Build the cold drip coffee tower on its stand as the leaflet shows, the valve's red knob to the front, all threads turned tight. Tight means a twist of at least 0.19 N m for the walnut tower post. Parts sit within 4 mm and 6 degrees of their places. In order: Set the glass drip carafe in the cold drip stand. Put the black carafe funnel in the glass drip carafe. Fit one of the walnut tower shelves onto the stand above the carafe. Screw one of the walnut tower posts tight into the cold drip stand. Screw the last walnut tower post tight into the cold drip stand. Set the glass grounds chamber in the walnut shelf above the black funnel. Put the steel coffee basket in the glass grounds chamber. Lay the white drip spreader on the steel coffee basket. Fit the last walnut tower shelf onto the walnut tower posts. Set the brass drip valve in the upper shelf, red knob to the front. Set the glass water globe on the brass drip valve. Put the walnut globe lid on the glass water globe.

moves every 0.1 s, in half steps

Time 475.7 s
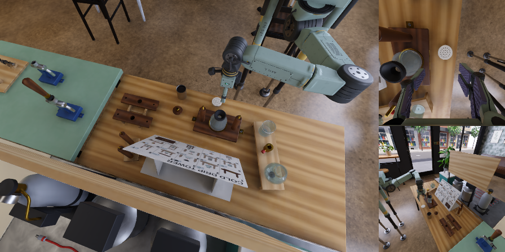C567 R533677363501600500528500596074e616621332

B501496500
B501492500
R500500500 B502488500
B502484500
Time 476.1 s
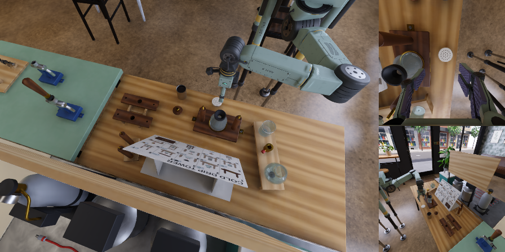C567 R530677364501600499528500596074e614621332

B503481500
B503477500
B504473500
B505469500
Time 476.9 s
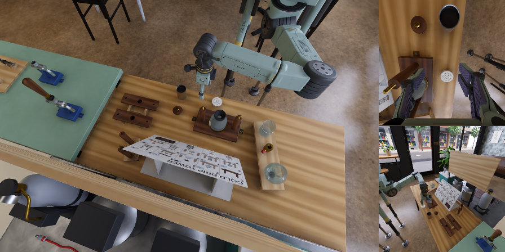C567 R506677368501600499528500596074e590621337

B506457500
B506455500
B507455500
B507454500
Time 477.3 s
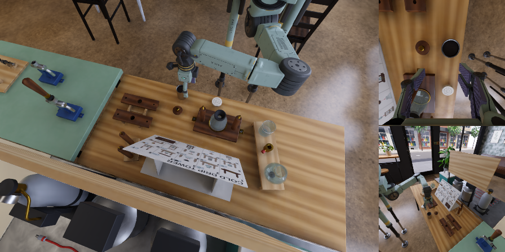C567 R488677372501600499528500596074e572621340

B507453500
B507454500
B507454500
R500500500502500501500 B507454500
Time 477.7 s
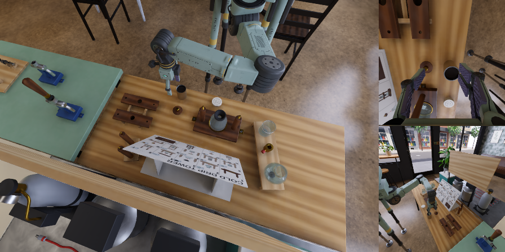C567 R469677375501600499528500596074e553621344

B506455500
B506457500
B506459500
B506461500
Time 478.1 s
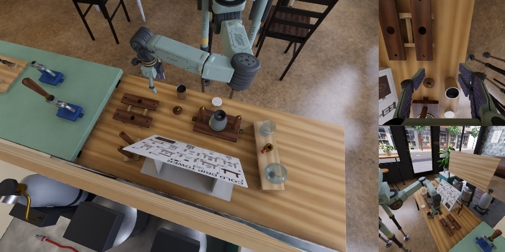C567 R451677379500600500528500596074e535621347

B506464500
B505466500
B504469500
B504472500
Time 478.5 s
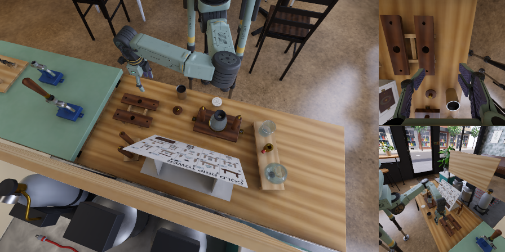C567 R436677381500600500528500596074e521621350

B504476500
B503480500
B502483500
B502487500
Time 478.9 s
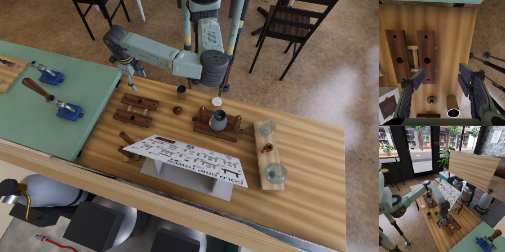C567 R428677383500600500528500596074e512621351

B502491500
B501496500
hold
hold
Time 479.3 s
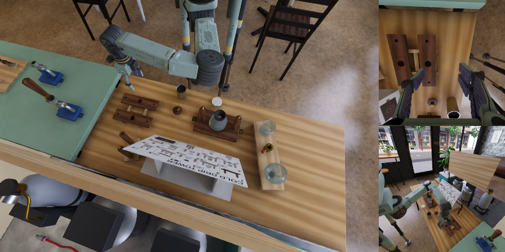C567 R425677383500600500528500596074e510621351

hold
hold
E503500
E521500
E552500
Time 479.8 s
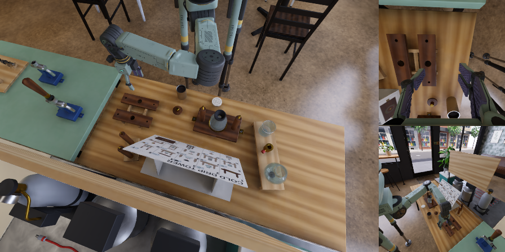C567 R425677383500600500528500596074e510621351

E587500
E613500
E624500
E614500
